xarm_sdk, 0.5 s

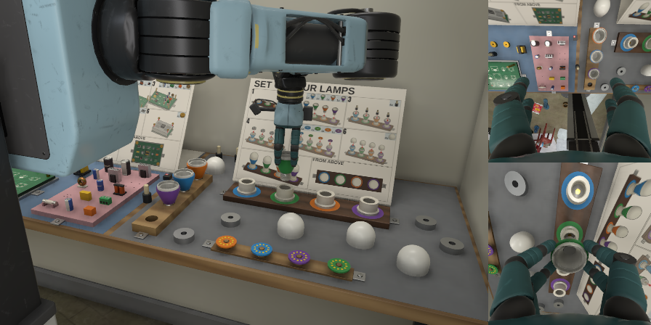R 512 -273 128, 0 0 -100, 98 18 0, 37, tips 19 -27 130, 19 27 131, -19 27 131, -19 -27 131. L 437 91 324, 0 0 -100, 0 -100 0, 112, tips 19 66 131, 19 -66 131, -19 -66 131, -19 66 131. Base. Camera -360 -466 469, 88 30 -38, 33 -94 1
right.set_servo_cartesian([512.3, -273.2, 127.5, -180.0, -0.1, 100.2])
right.set_gripper_position(282)
right.move_thumb(19.3, -26.6, 130.2)
right.move_index(18.6, 26.7, 130.5)
right.move_middle(-18.6, 27.4, 130.8)
right.move_ring(-18.6, -27.5, 130.8)
left.set_servo_cartesian([437.1, 91.5, 323.7, -180.0, 0.1, 0.0])
left.set_gripper_position(850)
left.move_thumb(18.6, 66.1, 131.0)
left.move_index(18.6, -66.1, 131.0)
left.move_middle(-18.6, -66.1, 131.0)
left.move_ring(-18.6, 66.2, 131.0)
base.move(0.0, 0.0, 0.0)

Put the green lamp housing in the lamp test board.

right.set_servo_cartesian([513.7, -272.6, 102.6, -179.9, -0.2, 99.1])
right.set_gripper_position(170)
right.move_thumb(18.9, -15.0, 127.3)
right.move_index(18.6, 8.4, 124.9)
right.move_middle(-18.6, 7.2, 125.1)
right.move_ring(-18.6, -7.9, 125.0)
left.set_servo_cartesian([437.3, 91.3, 323.6, -180.0, 0.1, 0.0])
base.move(0.1, -0.1, 0.0)
